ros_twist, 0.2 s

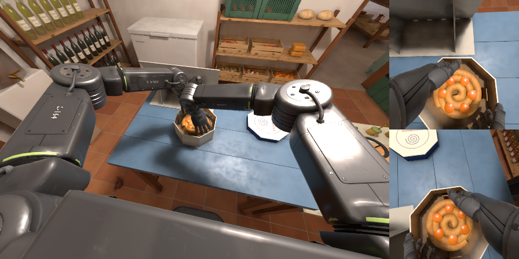R 544 70 121, 65 26 -72, -47 -60 -65, 32, tips 57 73 72, 27 114 88, 5 122 92, -19 116 88, -39 97 77. L 570 91 120, -40 -57 -72, -69 -32 64, 32, tips 58 -74 72, 28 -114 88, 5 -122 92, -18 -115 88, -40 -97 77. Base. Camera 128 15 598, 58 11 -81, 18 -98 0

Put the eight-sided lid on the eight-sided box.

right_twist: {linear: {x: -0.009, y: 0.003, z: 0.151}, angular: {x: 0.00, y: 0.00, z: 0.05}}
right_gripper: {position: 0.033}
right_thumb: {thumb_x: 0.000, thumb_y: 0.000, thumb_z: 0.000}
right_index: {index_x: 0.000, index_y: 0.000, index_z: 0.000}
right_middle: {middle_x: 0.000, middle_y: 0.000, middle_z: 0.000}
right_ring: {ring_x: 0.000, ring_y: 0.000, ring_z: 0.000}
right_little: {little_x: 0.000, little_y: 0.000, little_z: 0.000}
left_twist: {linear: {x: -0.003, y: 0.017, z: 0.150}, angular: {x: -0.01, y: 0.00, z: 0.05}}
left_gripper: {position: 0.032}
left_thumb: {thumb_x: 0.000, thumb_y: 0.000, thumb_z: 0.000}
left_index: {index_x: 0.000, index_y: 0.000, index_z: 0.000}
left_middle: {middle_x: 0.000, middle_y: 0.000, middle_z: 0.000}
left_ring: {ring_x: 0.000, ring_y: 0.000, ring_z: 0.000}
left_little: {little_x: 0.000, little_y: 0.000, little_z: 0.000}
cmd_vel: {linear: {x: 0.000, y: 0.000}, angular: {z: 0.00}}
